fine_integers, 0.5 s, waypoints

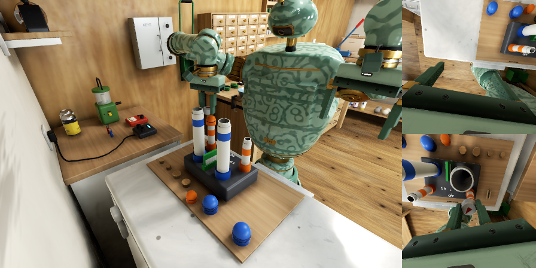R 442 -129 248, 1 0 -100, 17 -98 0, 31. L 423 278 311, 9 -3 -100, -27 -96 0, 110. Camera 940 298 516, -64 -59 -49, -67 74 -4
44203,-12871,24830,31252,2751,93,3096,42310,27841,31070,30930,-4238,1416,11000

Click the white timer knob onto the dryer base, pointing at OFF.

43648,-5468,16895,29917,9738,103,2097,42322,27843,31064,30949,-4113,1398,11000
